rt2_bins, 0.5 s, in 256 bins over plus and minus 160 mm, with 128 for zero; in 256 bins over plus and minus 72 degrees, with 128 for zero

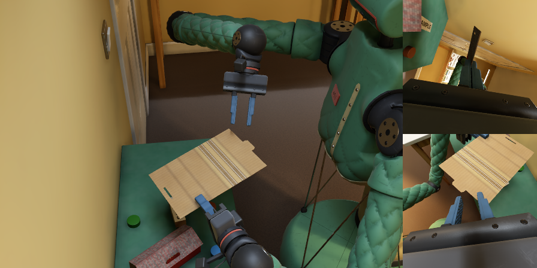R 500 149 242, 22 62 -75, 96 -26 8, 30. L 636 342 168, 38 -93 0, 18 7 98, 0. Camera 719 1082 1008, -9 -76 -65, -99 15 -3

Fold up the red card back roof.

0 136 101 123 137 79 166 184 128 128 128 128 128 128 255
